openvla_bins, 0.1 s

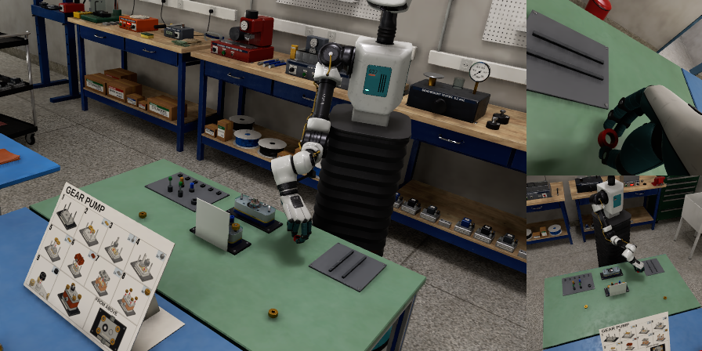R 110 193 1590, -9 90 42, 50 41 -77, 19, tips 15 28 125, 24 62 125, 6 62 125, -10 42 56, -22 42 51. Base. Camera 905, 9 -90 -43

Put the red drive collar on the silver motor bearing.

120 111 136 128 129 126 11 128 129 128 128 128 128 128 128 128 128 128 128 128 128 128 128 128 128
